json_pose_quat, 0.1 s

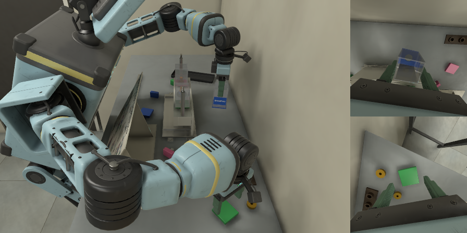R 540 -346 65, 0 0 -100, -81 -59 0, 78. L 572 86 186, 1 0 -100, -17 -98 0, 57. Base. Camera 389 -760 690, 0 80 -60, 100 0 0
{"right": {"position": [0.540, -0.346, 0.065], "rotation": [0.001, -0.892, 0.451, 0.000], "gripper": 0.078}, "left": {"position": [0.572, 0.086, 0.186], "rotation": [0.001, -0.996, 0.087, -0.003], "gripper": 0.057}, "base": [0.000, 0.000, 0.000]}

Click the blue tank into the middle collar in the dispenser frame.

{"left": {"position": [0.562, 0.129, 0.202], "rotation": [0.001, -0.970, 0.241, -0.003], "gripper": 0.047}}
